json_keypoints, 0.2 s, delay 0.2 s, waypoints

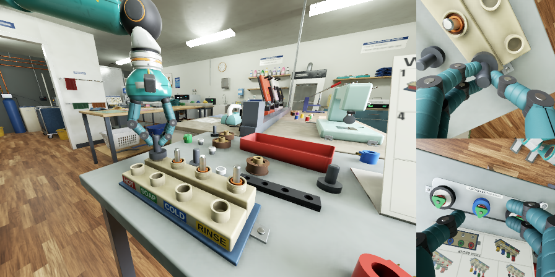R 360 -291 242, 1 0 -100, -52 86 0, 49, tips 0 -34 146, 12 33 147, -12 33 147. L 296 383 94, 0 -1 -100, -92 40 0, 6, tips 0 12 146, 12 -13 147, -12 -9 146. Base. Camera 172 68 186, 66 70 -28, 73 -68 0
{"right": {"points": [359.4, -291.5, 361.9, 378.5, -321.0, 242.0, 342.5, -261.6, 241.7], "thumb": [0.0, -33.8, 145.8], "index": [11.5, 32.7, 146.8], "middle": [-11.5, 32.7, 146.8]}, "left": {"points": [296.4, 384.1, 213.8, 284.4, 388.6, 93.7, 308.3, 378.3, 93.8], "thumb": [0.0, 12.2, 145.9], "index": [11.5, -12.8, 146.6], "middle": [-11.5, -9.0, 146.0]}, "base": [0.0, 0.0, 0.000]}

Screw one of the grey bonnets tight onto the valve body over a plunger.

{"right": {"points": [359.3, -292.0, 362.3, 378.6, -320.7, 242.3, 343.1, -261.5, 242.3], "thumb": [0.0, -34.9, 145.7], "index": [11.5, 33.1, 146.9], "middle": [-11.5, 33.1, 146.9]}, "left": {"points": [297.7, 384.0, 213.9, 285.2, 389.9, 93.9, 310.3, 377.1, 94.0], "thumb": [0.0, 14.4, 146.0], "index": [11.5, -14.0, 146.7], "middle": [-11.5, -11.2, 146.1]}, "base": [0.3, 0.2, -0.001]}
